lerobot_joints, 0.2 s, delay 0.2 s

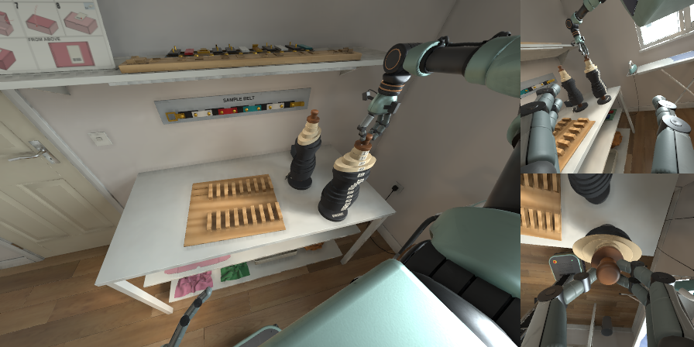R joints -19 123 70 126 -82 77, 450 -625 455, 0 0 -100, -6 -100 0, 24, tips 0 -21 144, 12 21 146, -12 19 146. L joints -50 6 138 -82 77 154, 195 16 309, 15 -99 5, -90 -16 -40, 126, tips 0 75 145, 12 -74 147, -12 -74 147. Torso joints 796. Base. Head -26 43. Camera 125 -39 783, 66 -32 -68, -44 -90 0
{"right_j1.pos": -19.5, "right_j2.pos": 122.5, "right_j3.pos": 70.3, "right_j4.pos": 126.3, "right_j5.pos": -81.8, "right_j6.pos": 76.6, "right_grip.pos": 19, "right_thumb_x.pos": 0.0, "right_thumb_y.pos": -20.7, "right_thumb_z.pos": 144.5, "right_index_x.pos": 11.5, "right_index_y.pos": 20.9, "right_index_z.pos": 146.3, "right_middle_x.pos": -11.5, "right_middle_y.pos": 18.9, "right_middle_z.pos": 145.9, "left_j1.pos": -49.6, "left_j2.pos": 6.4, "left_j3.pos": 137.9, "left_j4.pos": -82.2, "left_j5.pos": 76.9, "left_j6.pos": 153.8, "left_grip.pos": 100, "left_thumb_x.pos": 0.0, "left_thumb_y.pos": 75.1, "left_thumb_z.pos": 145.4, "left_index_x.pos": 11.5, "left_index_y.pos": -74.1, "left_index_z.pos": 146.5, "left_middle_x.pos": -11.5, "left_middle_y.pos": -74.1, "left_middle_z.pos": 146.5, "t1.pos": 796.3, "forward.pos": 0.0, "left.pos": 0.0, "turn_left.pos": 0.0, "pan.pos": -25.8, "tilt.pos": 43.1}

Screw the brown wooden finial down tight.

{"right_j1.pos": -20.4, "right_j2.pos": 123.2, "right_j3.pos": 69.7, "right_j4.pos": 127.2, "right_j5.pos": -81.5, "right_j6.pos": 127.8, "right_grip.pos": 7, "right_thumb_x.pos": 0.0, "right_thumb_y.pos": 5.5, "right_thumb_z.pos": 131.9, "right_index_x.pos": 11.5, "right_index_y.pos": -0.8, "right_index_z.pos": 137.7, "right_middle_x.pos": -11.5, "right_middle_y.pos": -2.6, "right_middle_z.pos": 137.9, "left_j1.pos": -49.5, "left_j2.pos": 6.4, "left_j3.pos": 137.8, "left_j4.pos": -82.2, "left_j5.pos": 76.9, "left_j6.pos": 153.9, "left_grip.pos": 100, "left_thumb_x.pos": 0.0, "left_thumb_y.pos": 75.1, "left_thumb_z.pos": 145.4, "left_index_x.pos": 11.5, "left_index_y.pos": -74.1, "left_index_z.pos": 146.5, "left_middle_x.pos": -11.5, "left_middle_y.pos": -74.1, "left_middle_z.pos": 146.5, "t1.pos": 796.4, "forward.pos": 0.1, "left.pos": 0.0, "turn_left.pos": 0.0, "pan.pos": -25.8, "tilt.pos": 43.1}
